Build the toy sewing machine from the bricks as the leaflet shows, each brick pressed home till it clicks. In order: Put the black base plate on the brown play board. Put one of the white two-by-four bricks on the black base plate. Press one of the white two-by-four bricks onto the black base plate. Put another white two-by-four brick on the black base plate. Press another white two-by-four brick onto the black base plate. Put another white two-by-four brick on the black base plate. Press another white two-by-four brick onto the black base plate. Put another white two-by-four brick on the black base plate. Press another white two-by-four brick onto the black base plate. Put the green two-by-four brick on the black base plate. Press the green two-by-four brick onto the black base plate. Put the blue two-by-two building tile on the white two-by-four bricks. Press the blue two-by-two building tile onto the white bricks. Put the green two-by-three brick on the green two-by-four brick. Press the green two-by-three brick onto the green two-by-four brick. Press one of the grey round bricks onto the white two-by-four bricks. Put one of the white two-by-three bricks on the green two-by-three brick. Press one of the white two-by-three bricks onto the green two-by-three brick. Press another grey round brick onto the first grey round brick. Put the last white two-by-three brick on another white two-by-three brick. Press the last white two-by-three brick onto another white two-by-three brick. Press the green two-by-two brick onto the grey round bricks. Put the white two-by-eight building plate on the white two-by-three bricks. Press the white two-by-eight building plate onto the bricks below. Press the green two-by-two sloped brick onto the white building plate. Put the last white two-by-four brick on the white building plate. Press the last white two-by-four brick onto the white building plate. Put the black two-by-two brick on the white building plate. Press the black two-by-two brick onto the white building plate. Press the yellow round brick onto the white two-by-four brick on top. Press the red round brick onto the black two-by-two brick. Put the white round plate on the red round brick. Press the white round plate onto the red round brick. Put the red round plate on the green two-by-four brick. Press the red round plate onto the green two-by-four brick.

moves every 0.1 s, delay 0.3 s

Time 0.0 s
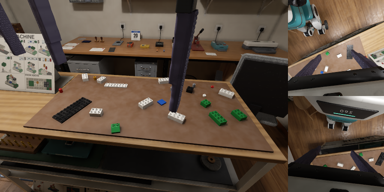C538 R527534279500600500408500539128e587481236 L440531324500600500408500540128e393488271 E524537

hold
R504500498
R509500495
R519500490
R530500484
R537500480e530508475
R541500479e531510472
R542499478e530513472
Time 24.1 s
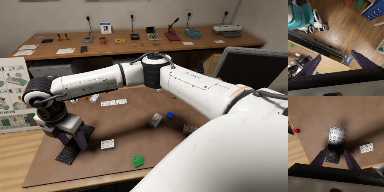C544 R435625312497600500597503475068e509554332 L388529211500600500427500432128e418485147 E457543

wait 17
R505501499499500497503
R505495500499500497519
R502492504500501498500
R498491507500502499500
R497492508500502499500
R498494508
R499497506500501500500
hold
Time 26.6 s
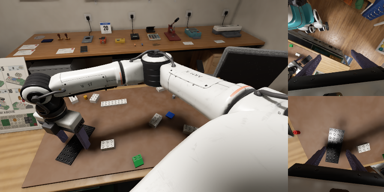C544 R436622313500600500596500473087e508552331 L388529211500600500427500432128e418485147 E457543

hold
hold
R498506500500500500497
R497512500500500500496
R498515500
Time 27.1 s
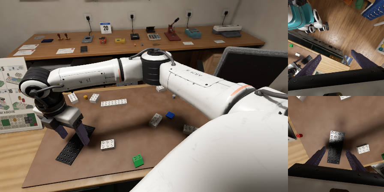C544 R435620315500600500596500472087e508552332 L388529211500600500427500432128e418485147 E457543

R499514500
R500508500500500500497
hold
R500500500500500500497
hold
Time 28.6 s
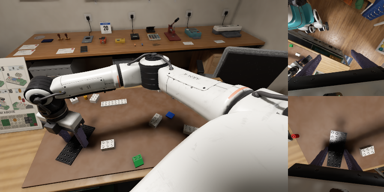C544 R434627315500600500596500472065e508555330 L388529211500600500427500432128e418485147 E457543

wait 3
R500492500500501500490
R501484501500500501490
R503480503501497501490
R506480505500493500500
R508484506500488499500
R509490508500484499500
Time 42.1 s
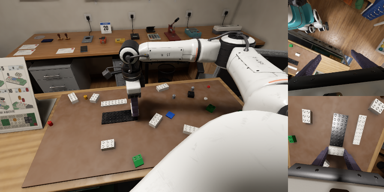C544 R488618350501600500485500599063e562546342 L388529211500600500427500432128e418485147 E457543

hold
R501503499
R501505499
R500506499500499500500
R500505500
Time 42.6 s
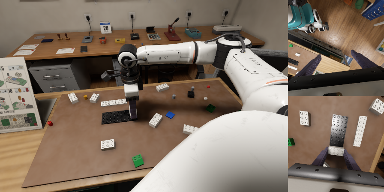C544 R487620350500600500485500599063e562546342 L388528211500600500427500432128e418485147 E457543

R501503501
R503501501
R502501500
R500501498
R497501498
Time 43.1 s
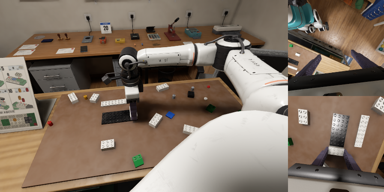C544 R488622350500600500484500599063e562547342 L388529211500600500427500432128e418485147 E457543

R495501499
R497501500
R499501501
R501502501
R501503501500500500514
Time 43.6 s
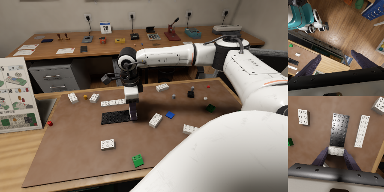C544 R487622350501600500484500599063e561547342 L388529211500600500427500432128e418485147 E457543

hold
hold
hold
R500498500
R500488499
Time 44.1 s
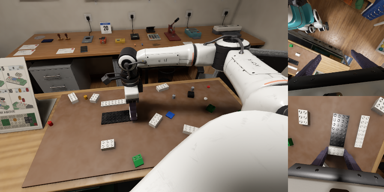C544 R488623350501600500484500599077e561547342 L388529211500600500427500432128e418485147 E457543

R500480500
R500485500
R500494500
hold
R500500500500500500461
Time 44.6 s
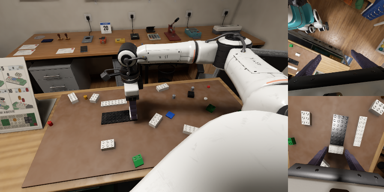C544 R488617350500600500484500599077e562546342 L388528211500600500427500432128e418485147 E457543

hold
hold
hold
hold
hold
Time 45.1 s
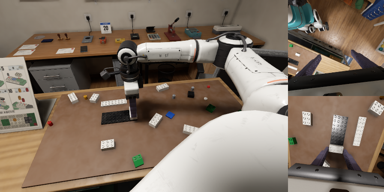C544 R488617350501600500484500599043e562546342 L388528211500600500427500432128e418485147 E457543

R500501500
R500504500
R500508500
R500514500
R500519500
R500520500500500500500
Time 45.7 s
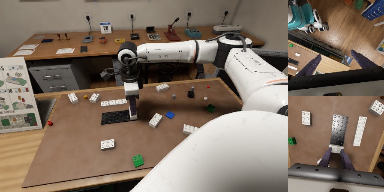C544 R488619350500600500484500599038e562546342 L388528211500600500427500432128e418485147 E457543

hold
hold
hold
R500508500
R501498500
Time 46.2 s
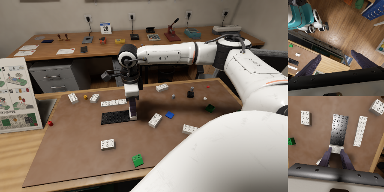C544 R487620351500600500484500599038e561547343 L388529211500600501427501432128e417485148 E457543

R501490499
R503483499501501500500
R509484497500506500500
R515488495500511500500
R518495494500515500500
R520502493500517500540
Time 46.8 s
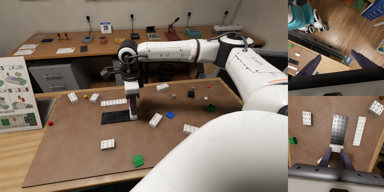C544 R488615350501600500485500599038e563545342 L388528211500600500427500432128e418485147 E457543

R521506492500518500540
R521506492500518500540
R520506492499517500540
R520506493499517500536
R520505493500517500500
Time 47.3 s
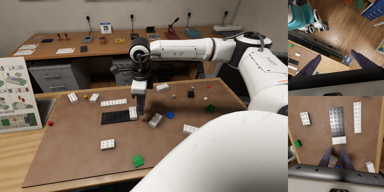C544 R499614346500600501517499599039e575544339 L388528211500600500427500432128e418485147 E457543

R520505493500517500500
R518505493500515500500
R514504495500512500500
R508503497499507499500
hold
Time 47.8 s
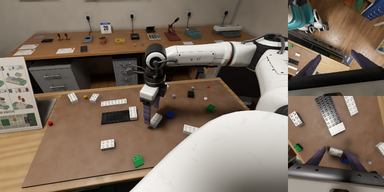C544 R510617342500600500548500588086e586544334 L388528211500600500427500432128e418485147 E457543

R500500500500500500500
hold
hold
R499507501
R498514501
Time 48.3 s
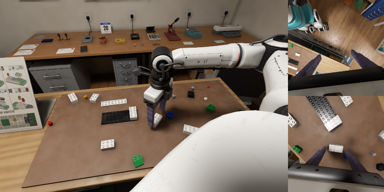C544 R513618341500600500555500583086e588543333 L388528211500600500427500432128e418485147 E457543

R498516500500499500500
R499514500
R500508500
hold
hold
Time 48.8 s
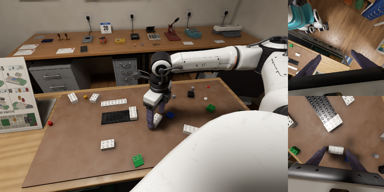C544 R513623341500600500554500584086e586545333 L388528211500600500427500432128e418485147 E457543

R500500500500500500460
R500500500500500500460
R500500500500500500460
hold
R500500500500500500460
R500500500500500500490
R500500500500500500490
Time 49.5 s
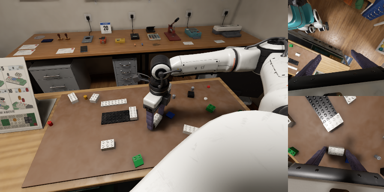C544 R513625341500600500554500584065e586545333 L388528211500600500427500432128e418485147 E457543

R500500500500500500490
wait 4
R500493501
R498486501
R491480502500495500500e492493505
R483477504500489500500
R476481505500486500500
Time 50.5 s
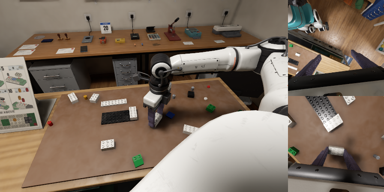C544 R512622341500600500554500584063e586545333 L388528211500600500427500432128e418485147 E457543

R472489506500484500500
R470493507500483500500
R469493507500483500500
R469493507501483500500
R469494507501483500500
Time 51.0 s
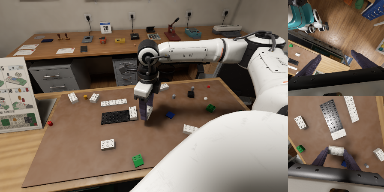C544 R499613344500600500530500595063e574543339 L388528211500600500427500432128e418485147 E457543

R469495507500483500500
R470499507500483501500
R476510506500484501500
R483521504501487500500
R491522502501492500500
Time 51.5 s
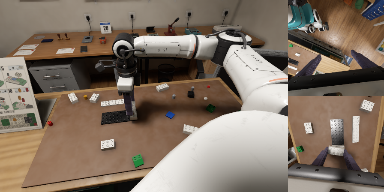C544 R482610348500600500498500600063e557544343 L388528211500600500427500432128e418485147 E457543

R497517500
R500509500500500501500
hold
hold
hold
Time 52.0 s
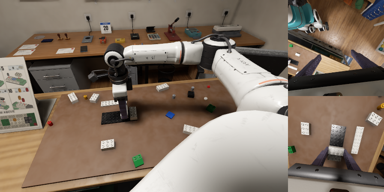C544 R478620349500600500485500599063e552547343 L388528211500600500427500432128e418485147 E457543

R502503499
R504506499
R504507499
R502505499
R502503499
R503502500
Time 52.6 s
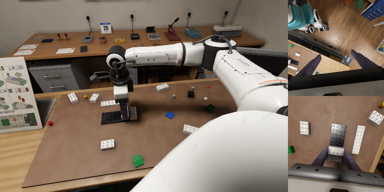C544 R479621348500600500485500599063e554548343 L388528211500600500427500432128e418485147 E457543

R502502501
R501502502
R500502502
R499502501
R499502500
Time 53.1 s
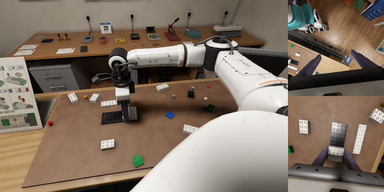C544 R479622348500600500485500599063e554548343 L388528211500600500427500432128e418485147 E457543

R499503500500500500514
hold
hold
hold
R500501500
hold
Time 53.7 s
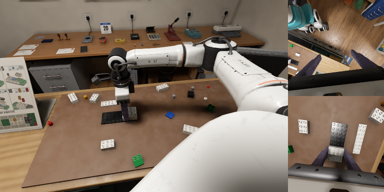C544 R479622349500600500485500599063e554548343 L388528211500600500427500432128e418485147 E457543

R500498500
R500489500
R500480500
R500485500
R500495500
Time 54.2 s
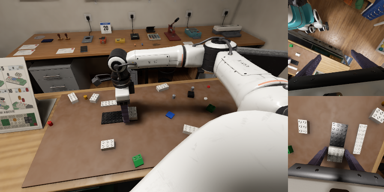C544 R479622348500600500485500599077e554548343 L388528211500600500427500432128e418485147 E457543

hold
R500500500500499500461
hold
R500500500500500500500
hold
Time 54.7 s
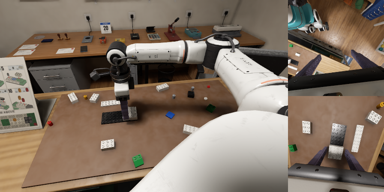C544 R479617348500600500484500599077e554547343 L388528211500600500427500432128e418485147 E457543

hold
hold
hold
R500503500
R500508500
R500515500
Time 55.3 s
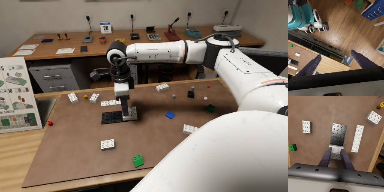C544 R479617349500600500484500599038e554547343 L388528211500600500427500432128e418485147 E457543

R500519500
R500520500
hold
hold
hold
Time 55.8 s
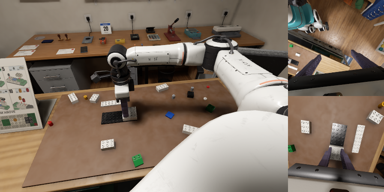C544 R479620349500600500484499599038e553548344 L388529211500600501427501432128e417485148 E457543

R500508500
R500498500
R501490499e503493500
R504483499e506490500
R515483496500494500500e517491499
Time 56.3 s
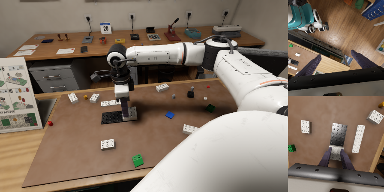C544 R479619349500600500484500599038e554548343 L388529211500600500427500432128e418485147 E457543

R526487492500488500500e527493497
R533493490500485500500
R537500489500483500500
R538504488499482500500
R538505488499482499540
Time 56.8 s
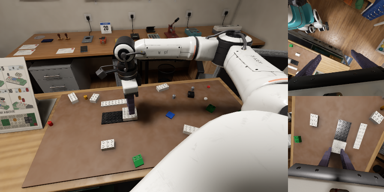C544 R488612346500600501473499596038e561544342 L388529211500600500427500432128e418485147 E457543

R538504489500483499540
R538504489500483499540
R538504489499482500540
R538504489499482500540
R538504488500483499534
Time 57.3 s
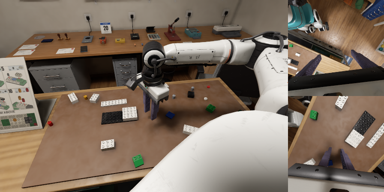C544 R508614340500600501443499582038e582543336 L388529211500600500427501432128e418485147 E457543

R538504488500483499500
R538504489499483499500
R538504489499483499500
R538504489500482499500e530492464
R536503490500483500500
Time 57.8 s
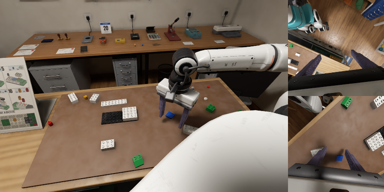C544 R532616333500600500417499555086e605539319 L388529211500600500427501432128e418485147 E457543

R528502492500487500500
R520502494499491499500
R510502497
R503501499500499500500
hold
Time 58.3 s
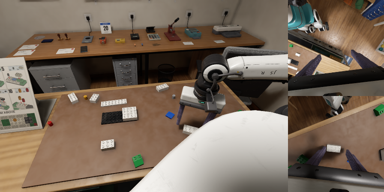C544 R548618329500600500405500531086e617534302 L388529211500600500427500432128e418485147 E457543

hold
R500506500
R500513500500501499500
R500516500
R500514500
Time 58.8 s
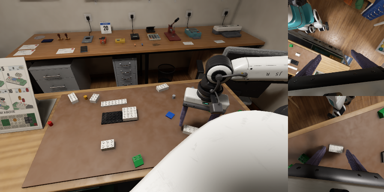C544 R549618328500600500405499530086e617534301 L388529211500600500427500432128e418485147 E457543

R500508500
R500503500
hold
R500500500499500500460
R500500500499500500460
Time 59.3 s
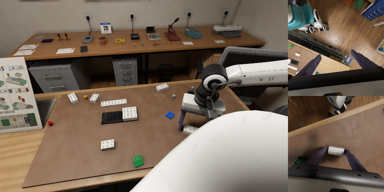C544 R549625328501600500405500531086e616534303 L388529211500600500427500432128e418485147 E457543

R500500500500500500460
hold
hold
hold
hold
